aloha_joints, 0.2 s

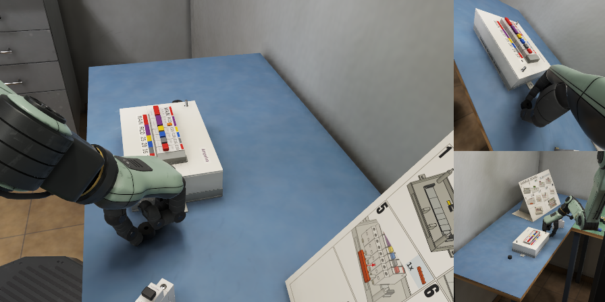R joints 105 13 75 37 -87 -90, 82 -468 19, 1 -1 -100, 96 -29 1, 9, tips 19 35 148, 21 74 150, 8 53 87, -14 48 77. Torso joints 820. Base. Camera -196 -732 451, 71 35 -61, 46 -89 3
[1.836, 0.224, 1.314, 0.653, -1.525, -1.573, 0.08, 0.019, 0.035, 0.148, 0.021, 0.074, 0.150, 0.008, 0.053, 0.087, -0.014, 0.048, 0.077, 0.820, 0.000, 0.000, 0.000]

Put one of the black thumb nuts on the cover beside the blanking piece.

[1.835, 0.220, 1.326, 0.652, -1.531, -1.569, 0.00, 0.020, 0.049, 0.145, 0.023, 0.062, 0.146, 0.008, 0.053, 0.083, -0.014, 0.048, 0.075, 0.820, 0.000, 0.000, 0.000]
